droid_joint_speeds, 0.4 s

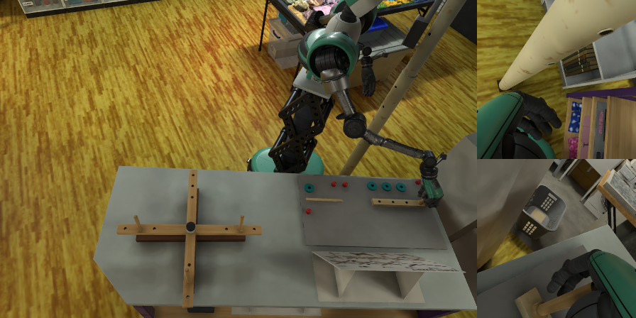R joints 39 15 -16 54 -3 -61 43, 634 -328 905, 0 0 -100, 84 -55 0, 32, tips 15 23 124, 24 70 125, 6 71 125, -10 40 66, -21 39 59. L joints -53 25 21 132 65 -56 61, 238 217 946, 12 -90 -41, -59 -40 70, 52, tips 15 -13 124, 21 -80 125, 4 -81 125, -12 -80 121, -27 -83 110. Torso joints 411. Base. Camera 93 -1354 2077, -20 56 -80, 89 44 8

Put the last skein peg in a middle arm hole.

[0.00, 0.00, 0.00, 0.01, 0.00, -0.01, 0.00, 0.81, 0.000, 0.018, 0.000, 0.000, -0.023, 0.000, 0.000, -0.022, 0.002, 0.000, 0.000, 0.000, 0.000, 0.000, 0.000, 0.00, 0.00, 0.00, 0.00, 0.00, 0.00, 0.00, 0.45, 0.000, 0.000, 0.000, 0.000, 0.000, 0.000, 0.000, 0.000, 0.000, 0.000, 0.000, 0.000, 0.000, 0.000, 0.000, 0.000, 0.000, 0.000, 0.000]
